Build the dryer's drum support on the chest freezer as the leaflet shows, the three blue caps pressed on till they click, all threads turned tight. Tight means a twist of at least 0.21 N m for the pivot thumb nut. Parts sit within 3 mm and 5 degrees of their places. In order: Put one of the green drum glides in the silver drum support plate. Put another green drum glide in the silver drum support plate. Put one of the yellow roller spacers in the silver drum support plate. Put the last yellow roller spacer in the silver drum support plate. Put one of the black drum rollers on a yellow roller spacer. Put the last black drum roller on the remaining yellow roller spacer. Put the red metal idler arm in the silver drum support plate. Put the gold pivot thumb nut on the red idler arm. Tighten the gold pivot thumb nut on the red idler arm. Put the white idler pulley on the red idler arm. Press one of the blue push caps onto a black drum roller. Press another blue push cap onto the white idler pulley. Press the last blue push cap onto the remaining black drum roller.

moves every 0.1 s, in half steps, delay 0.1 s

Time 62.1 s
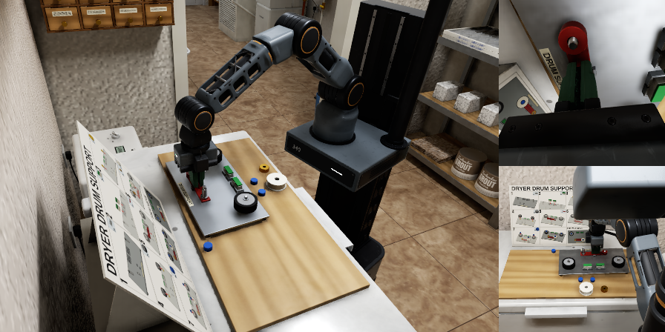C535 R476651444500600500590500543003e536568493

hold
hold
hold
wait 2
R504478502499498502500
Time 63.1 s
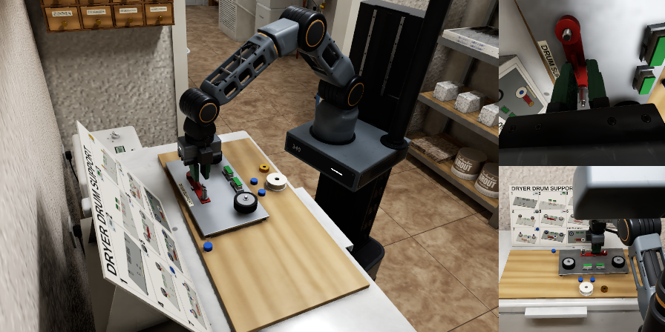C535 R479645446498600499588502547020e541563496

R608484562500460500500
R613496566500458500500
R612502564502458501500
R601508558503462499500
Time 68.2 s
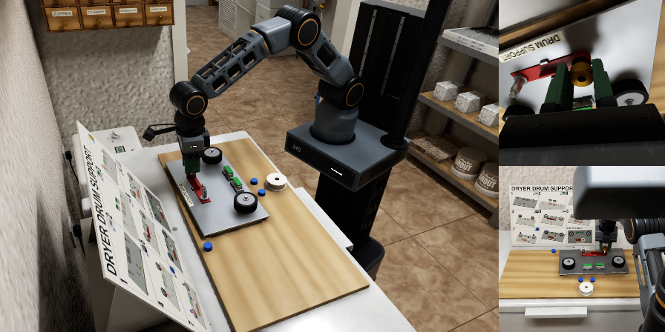C535 R471647454500600500472500596026e536565498

hold
hold
R500504500
R500506500500508500500
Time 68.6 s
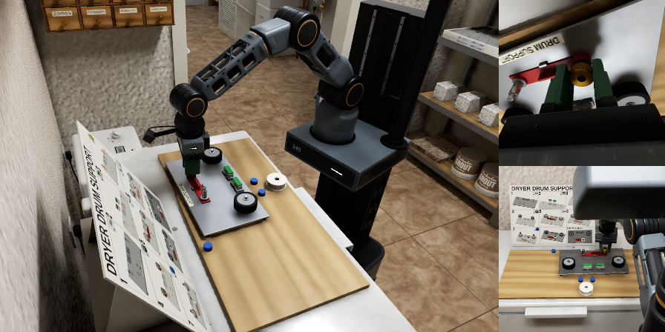C535 R471648454500600500472500596026e536565498

R500506500500546500500
R499500497499588502500
R499500497500608500500
R498502499500610500500
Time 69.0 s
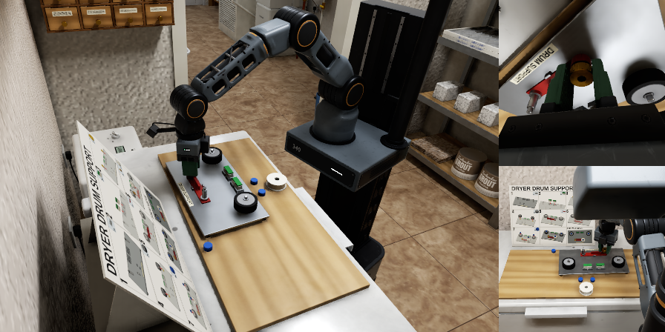C535 R471649454500600500516500599026e536566498

R498502499500610500500
R498502499500612500500
R500500500500612500500
R500500500500610500500
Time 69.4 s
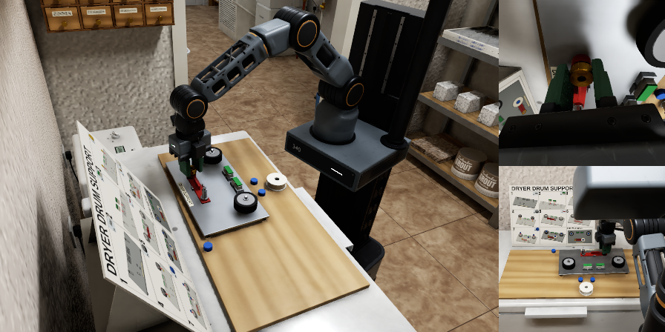C535 R471649454499600500583501556026e535566498

R500500500500610500500
R500500500500612500500
R500500500500612500500
R502500501500610500500
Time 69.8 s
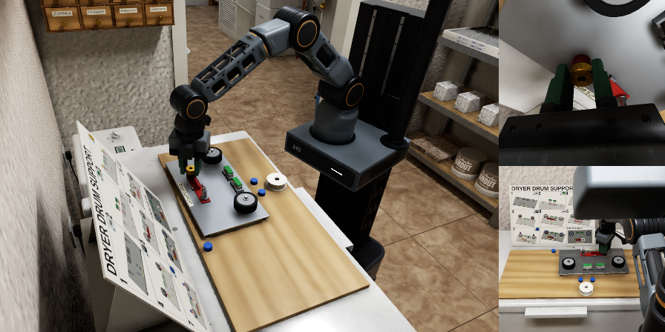C535 R471649454499600500597501476026e535566498

R502500501500612500500
R502502501501612498500
R502502501501610498500
R503502499500610500500
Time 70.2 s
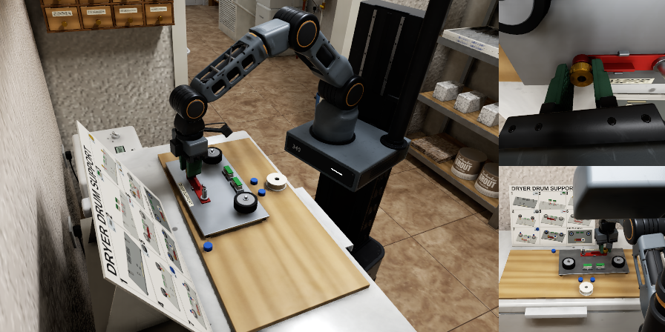C535 R471649454499600500549500413026e535566498

R503500499500612500500
R503500499498610499500
R503500499498610499500
R503500499500612500500
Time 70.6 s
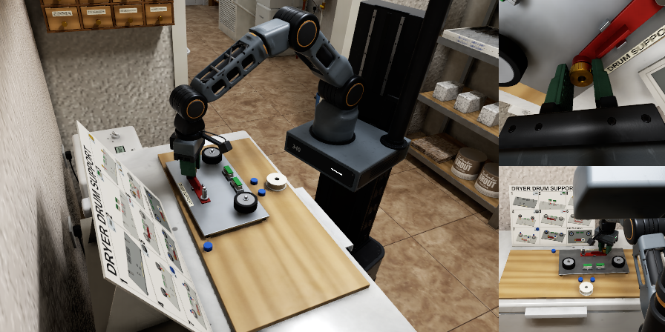C535 R471649454499600500469500405026e535566498

R503500499500612500500
R504500497498610499500
R502500496498610499500
R502500496498612499500
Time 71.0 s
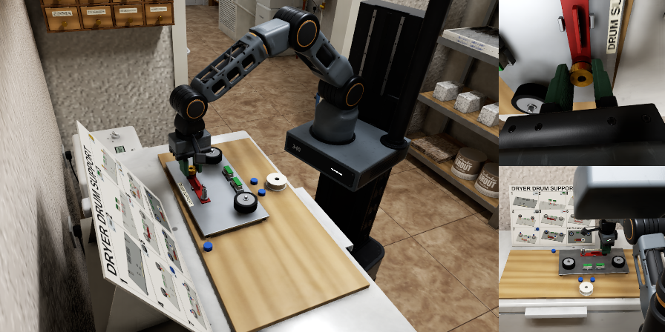C535 R471649454499600500409499459026e535566498

R502502496500612500500
R502502496500610500500
R502502496498610499500
R500502496498604499500
